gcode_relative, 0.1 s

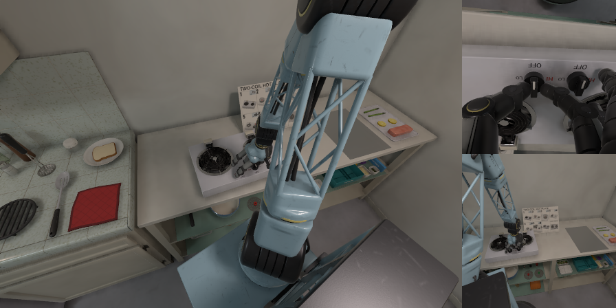R 409 -241 109, 18 -3 -98, 23 97 1, 12, tips 0 -24 175, 30 95 176, 0 11 178, -30 94 176. Camera 4 161 841, 54 -36 -76, -55 -83 0

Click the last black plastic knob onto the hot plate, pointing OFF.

G91 G1 X0.0 Y0.0 Z0.0 A0.0 B0.0 C0.0 S0.0
M100 (thumb) 0.0 2.1 -1.1
M100 (middle) 0.0 -1.7 -1.9
